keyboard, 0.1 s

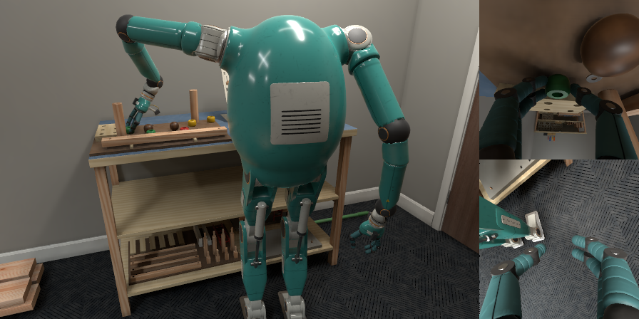R 481 824 1102, -17 94 28, 97 21 -11, 39, tips 0 -29 145, 12 28 147, -12 28 147. L -491 401 1414, -49 84 -23, 41 0 -91, 33, tips 0 24 146, 12 -25 147, -12 -26 147. Base. Camera 1237, 0 37 93, 100 1 0

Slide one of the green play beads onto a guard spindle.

L> x16 thumb 0 3 1 index 0 -2 1 middle 0 -1 0
